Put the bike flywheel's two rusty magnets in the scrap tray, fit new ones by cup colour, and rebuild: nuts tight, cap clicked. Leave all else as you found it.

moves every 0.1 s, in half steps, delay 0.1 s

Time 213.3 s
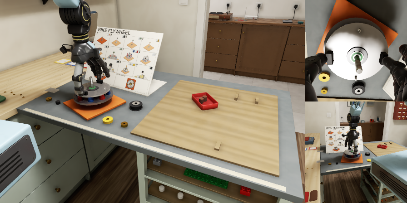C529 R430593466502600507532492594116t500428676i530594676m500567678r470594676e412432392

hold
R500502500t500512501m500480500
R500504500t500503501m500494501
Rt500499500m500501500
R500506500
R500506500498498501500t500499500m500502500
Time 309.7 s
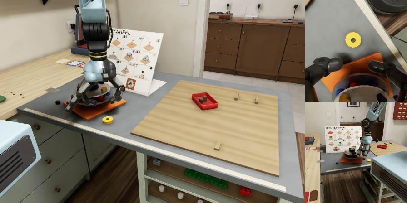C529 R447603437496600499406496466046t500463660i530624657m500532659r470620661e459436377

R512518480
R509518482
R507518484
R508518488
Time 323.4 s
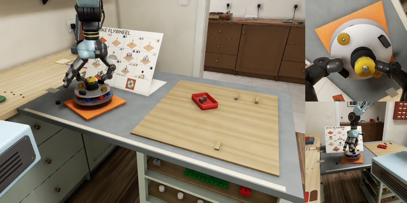C529 R434592471494600498407494464057t500464657i530620661m500544662r470618662e455444390

R449498417m500495499
R488496380m500499500
R537502417t500504499r500501499
R559502492t500510498
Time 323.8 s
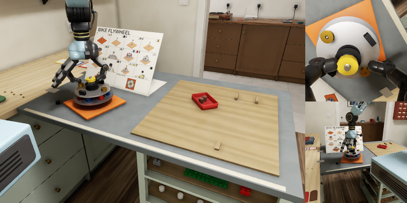C529 R427592461495600498406495465053t500457659i530625657m500532660r470624658e450438386

R547502581t500504500
R513502622
R460500580
R437502506m500487497
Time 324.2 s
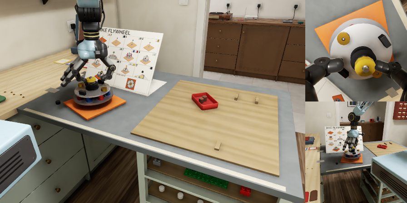C529 R434592471494600498407494464056t500465658i530625657m500544662r470624657e455444390

R452498418m500495499
R490496378m500499500
R537502417t500503499
R557502494t500509497
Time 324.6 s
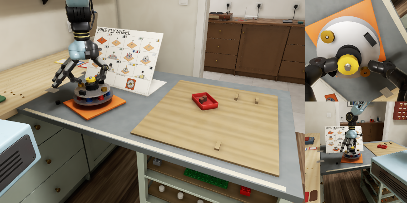C529 R428592461495600498406495465052t500457660i530625657m500532660r470624657e450438386

R545502582t500503499
R512502620
R462500579
R439504504m500488497
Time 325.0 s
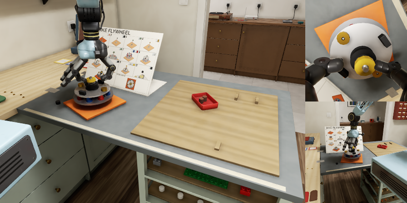C529 R434592471494600498407494464055t500465658i530625657m500543662r470624657e455444390

R452500418
R490496378m500499500
R537500417t500504499
R557502494t500510498
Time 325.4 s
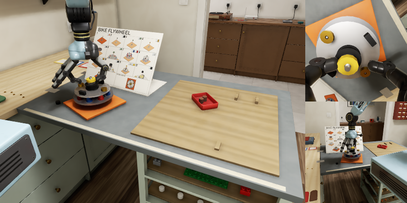C529 R427593461495600498406495465052t500457660i530625657m500532660r470624657e450438386

R547502584t500504499
R513502622t500501500
R462500579
R439502504m500487497
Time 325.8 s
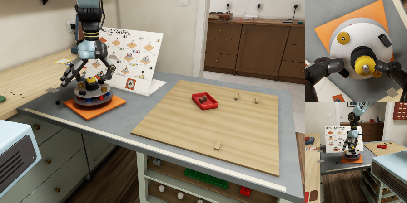C529 R434593471494600498407494464055t500465658i530625657m500544662r470624657e455444390

R452498418m500496499
R490496378
R537502417m500501500
R557502494t500510497
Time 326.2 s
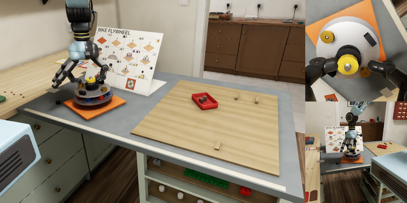C529 R427593461495600498406495465052t500457660i530625657m500532660r470624657e450438386

R548502582t500504499
R512502620
R462500579t500499500
R437504506m500487498
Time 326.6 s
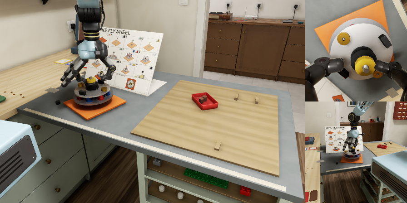C529 R434593471494600498407494464055t500465658i530625657m500544662r470624657e455444390

R451500419t500499500m500495499
R490496378m500499500
R537500417t500504499
R559500492t500510498
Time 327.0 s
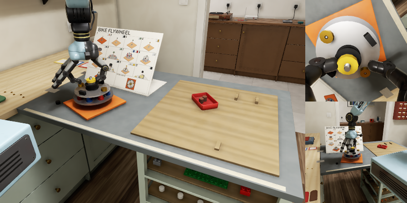C529 R427593461495600498406495465053t500456659i530625657m500532660r470624657e450438387

R548502582t500504499
R513502622t500502500
R462500579
R439502504m500487497
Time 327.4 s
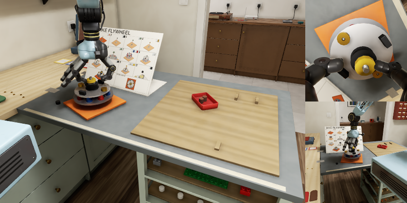C529 R434593471494600498407494464056t500465657i530625657m500544662r470624657e455444390

R451498419m500495499
R490496378m500499500
R536502415t500503499
R557502494t500509497
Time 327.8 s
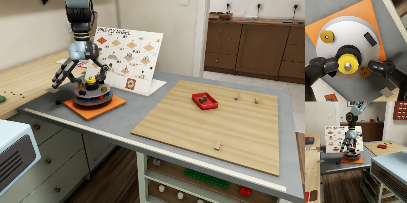C529 R428593462495600498406495465052t500457660i530625657m500532660r470624657e450438386

R547502584t500503499
R513502622
R462500579
R439502504m500487497
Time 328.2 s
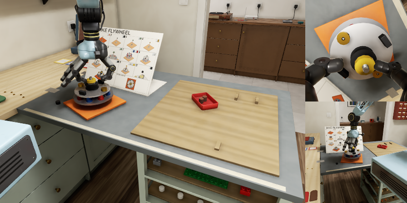C529 R434593471494600498407494464056t500465658i530625657m500544662r470624657e455444390

R452498418m500496499
R490496378
R537502417
R557502494t500509498m500501500
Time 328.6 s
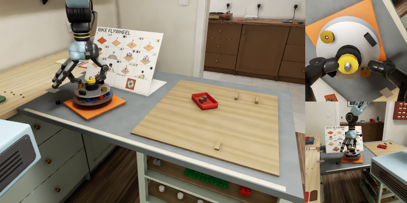C529 R427593461495600498406495465052t500457659i530625657m500532660r470624657e450438386

R548502582
R515502621t500501500
R473500577
R460502508m500486498
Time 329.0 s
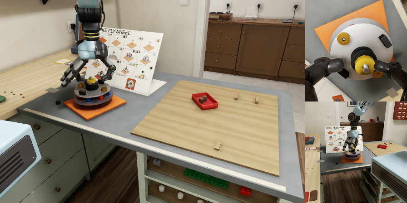C529 R434593471494600498407494464056t500465658i530625657m500545662r470624657e455444390

R474498456m500495499
R499496449
R510502468m500501500
hold
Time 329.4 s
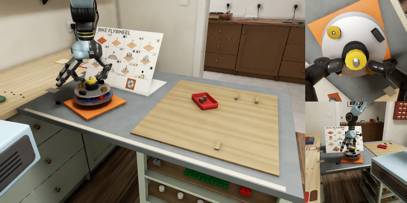C529 R430593468495600498406495465044t500465658i530625657m500532660r470624657e452442389

hold
hold
R509498480
R518498462
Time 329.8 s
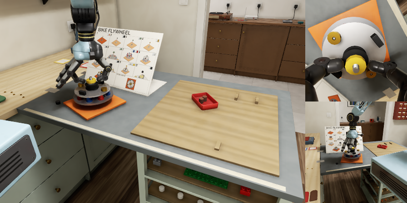C529 R430593466495600498406494465045t500465658i530625657m500533660r470624657e452441389

R523498465
R524500491
R515502558
R497500609
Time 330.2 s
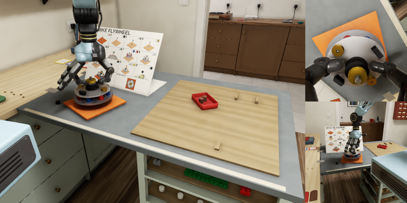C529 R435593461495600498407495465045t500465658i530625657m500533660r470624657e454439385

R460502580
R438504507m500487498
R449498417m500495499
R487496378m500498500
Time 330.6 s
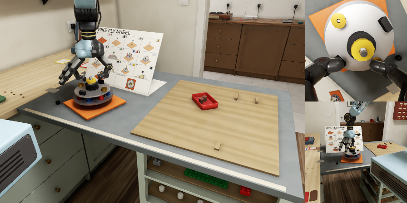C529 R428594473495600497407494465047t500465658i530625657m500534660r470624657e451445393

R526500419
R538502484t500512497m500501500
R525502542t500505499
R501502551t500502500
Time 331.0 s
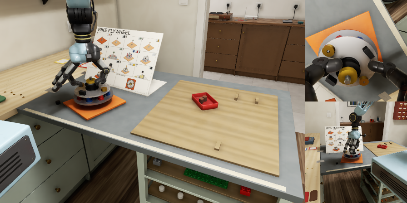C529 R431593459495600499407495465046t500463658i530625657m500532660r470624657e452438385

R490498532
R493498511
hold
hold
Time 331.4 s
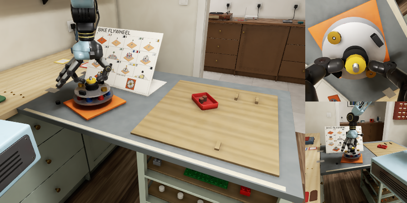C529 R430593466495600498407494465045t500465658i530625657m500533660r470624657e452441389

Rt500504500m500498500
R502502499t500507500m500495500
Rm500491500
R500500500500498500500t500505500m500495500
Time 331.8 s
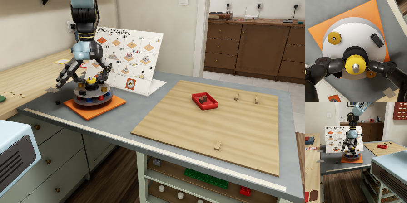C529 R430593466495600498406494465041t500468658i530625657m500532660r470624657e452441389

Rt500499500m500495500
Rt500502498i500499500m500494497r500499501
R499500498t500510495i500496503m500483492r500496504
Rt500518491i500493506m500473485r500493506
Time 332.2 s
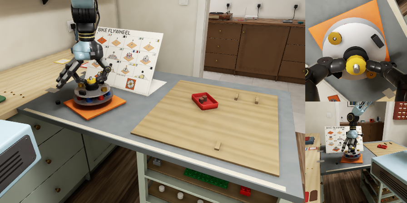C529 R431593466495600498407494464034t500469658i530624658m500527660r470624657e452441389

Rt500519491i500492506m500472484r500492506
Rt500520491i500492506m500471484r500492506
Ri500492506r500492506
Ri500492505r500492505
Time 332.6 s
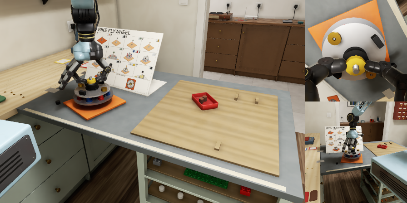C529 R430593466495600498407494464031t500471657i530615664m500525659r470616663e452441389

R500496500i500492505r500492505
Ri500492505r500492505
R499496498t500518491i500492505m500472485r500492505
Ri500492505m500473485r500492505
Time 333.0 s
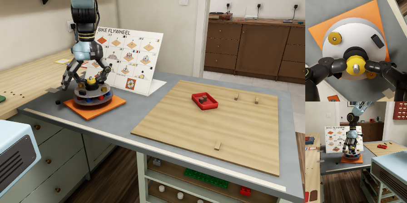C529 R431593466495600498407494464030t500472658i530606670m500525660r470607670e452441389

Rt500517491i500492504r500491504
Rt500517492m500474486r500493504
R499496498500508500500t500516492m500475486r500495502
R499496498500520500500i500497501m500475487
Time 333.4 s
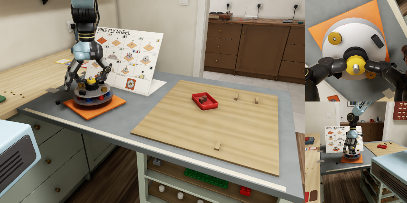C529 R431593466495600498407494464031t500472658i530597675m500525660r470597675e452441388

R499496498500530500500
R500496500500534500500
R500496500500528500500
R500496500500520500500m500475487
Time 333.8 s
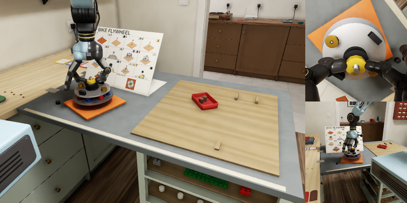C529 R430593466495600499402494481031t500472658i530594676m500526660r470595676e450440389

R500496500500514500500m500475487
R500500500500496500500
R500500500500492500500
hold
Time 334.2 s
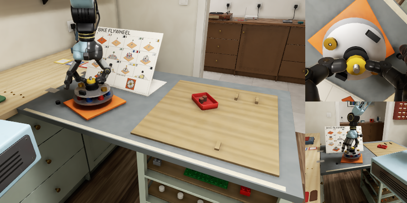C529 R430593466494600499401494486031t500471658i530594676m500526660r470595676e450440389

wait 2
Rt500508497m500486494
R500498500500502500500t500499500m500499500
Rm500500501
Rm500501500
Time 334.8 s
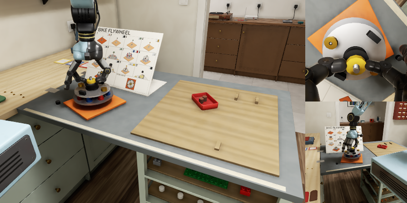C529 R430593466494600499401494484032t500471658i530594676m500526661r470595676e450440389

Rt500500499
R500500500500500500500t500499499m500500499
Rt500495500i500502499m500504499r500502499
Rt500493500i500515492m500507499r500515492
Rt500493500i500517491m500507499r500520489
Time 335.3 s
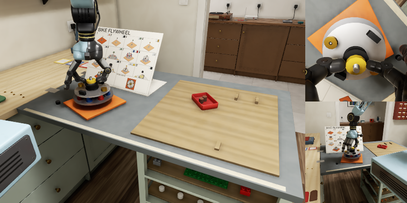C529 R430593466494600499401494484037t500468658i530594676m500529661r470595676e450440389

Rt500497500i500517490m500503500r500517490
Rt500500501i500515489r500514490
Rt500501500i500513490m500499500r500512491
R502502499i500510492
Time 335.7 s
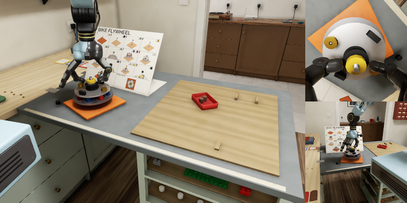C529 R430593466494600499401494485048t500463658i530614665m500534660r470615665e450440389

Rr500506495
Ri500503498
hold
hold
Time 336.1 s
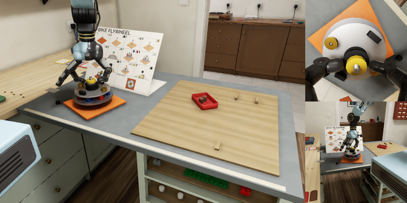C529 R431593466494600499401494485047t500464658i530624657m500534660r470624658e450440389

R500494500t500502500m500496500
R500486500t500504500m500495500
R500476500m500495500
R499468498t500503500m500496500
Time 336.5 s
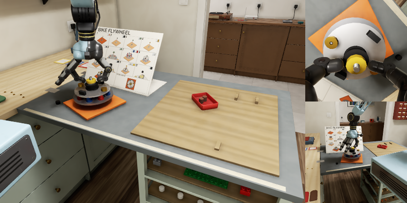C529 R431592466494600499401494484043t500465658i530624657m500531660r470625657e450439388

R493446501500498500500t500501500m500499500
R478432502500492500500t500506498i500499501m500493497r500497503
R440460503500480500500t500501500i500500499m500499500r500500501
R403504508500466500500t500501500m500498500
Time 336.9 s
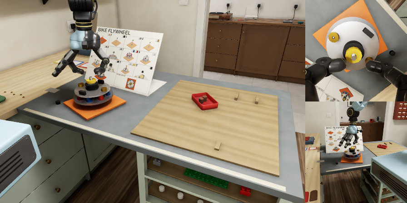C529 R429581466494600499402494482036t500468658i530624657m500528660r470625657e448434383

R384538511499460498500t500506498i500498502m500491497r500498502
R384550511499460498500t500501501i500505496m500501501r500501499
R390560509500462500500i500505496
R399570506501464502500r500502498
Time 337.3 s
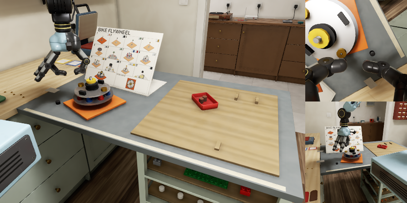C529 R406586468496600497410495456026t500472657i530621660m500521658r470623659e440438391

R421586506501472502500
R449598504501482502500r500502498
R476590502501492502500
R494568499
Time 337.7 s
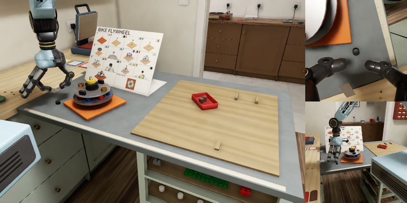C529 R389605470496600496422494438032t500471658i530625657m500526660r470623659e434450406

R500534497
R502510499
hold
hold
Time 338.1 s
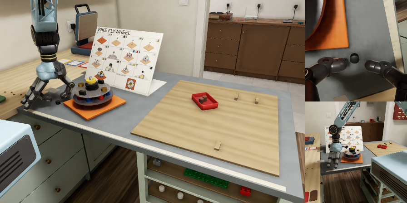C529 R388614470496600496422494438033t500471658i530625657m500526660r470623659e432456410

R500500500500498500500
R502504499
R504506499500496500500
R503508500
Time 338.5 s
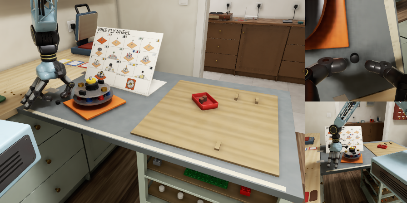C529 R388614470496600497423494437033t500471658i530625657m500526660r470623659e432456410

R500510500
R500510500
R500510500
R500510500
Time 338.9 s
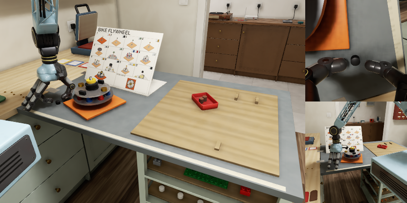C529 R388616470496600496424494436033t500471658i530625657m500526660r470623659e433457411

R500510500
R500508500
R502508499
R502510499
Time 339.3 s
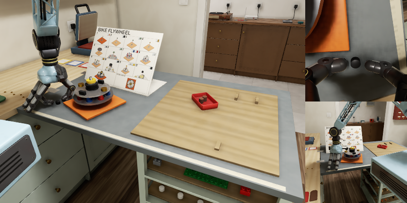C529 R388618470496600496424494436033t500471658i530625657m500526660r470623659e432459412

R500510500
R500500500
hold
hold
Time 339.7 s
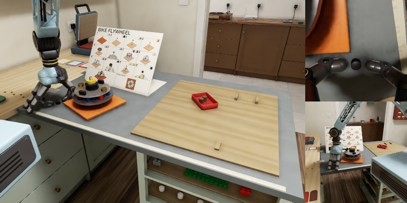C529 R388619470496600497424495436032t500471658i530625657m500526660r470623659e432459413

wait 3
Rt500502500m500499500r500502498
R500502500t500505500m500495500
Rt500509500m500492500
R500502500500498500500t500511500m500489500
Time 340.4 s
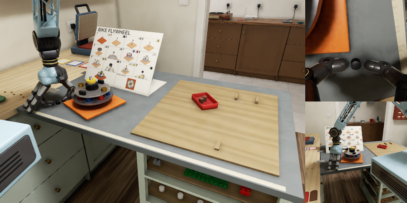C529 R388619470496600497424495436028t500473658i530625657m500524660r470622659e432459413

Rt500500499i500499501m500498499r500502498
Rt500501499i500495504m500496498r500499501
Ri500493506m500496497r500494505
Rt500502499i500493506r500491507
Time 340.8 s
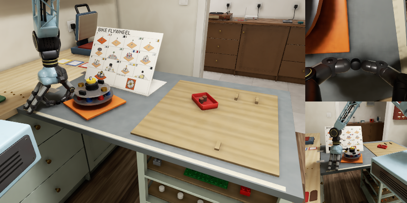C529 R388620470496600497424495435018t500478657i530622659m500519659r470620661e432459413

Rt500503499i500492506r500491507
Ri500492506m500496499r500493505
Ri500492506r500494504
R500494500i500492505r500496503
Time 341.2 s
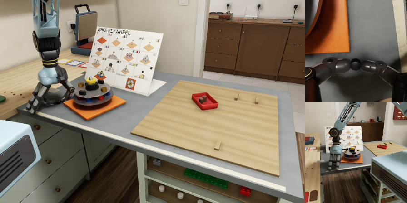C529 R388620470496600497424495435016t500478657i530613666m500518659r470612668e432459413

R500484500t500503499i500492505m500495498r500495503
R504458499t500504499r500495503
R512430498i500493504r500498501
R531404497r500497502
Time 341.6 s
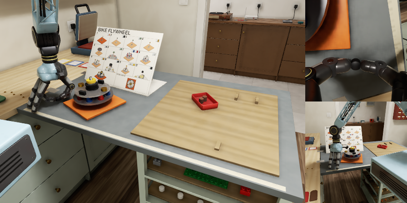C529 R389613470496600497424495435016t500479657i530605672m500517659r470606671e433456411

R557394499500500497500r500496502
R581398497i500497501r500496502
R598414496502500499500
R615440498503500497500i500497501r500497501
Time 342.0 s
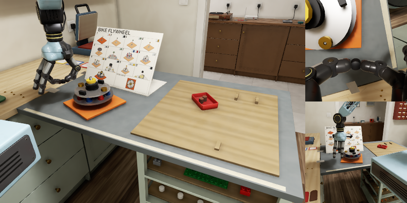C529 R402592469497600498424497435015t500479657i530599675m500518659r470602673e440443397

R620462497502500496500i500496502r500497501
R601478496r500496502
R573486497500500497500r500496502
R540492498
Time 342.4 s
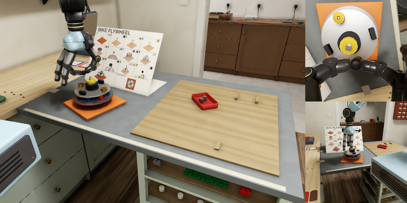C529 R425584468499600500424499435015t500479657i530595676m500518659r470598675e450438386

R516496500
hold
hold
hold
R502500499
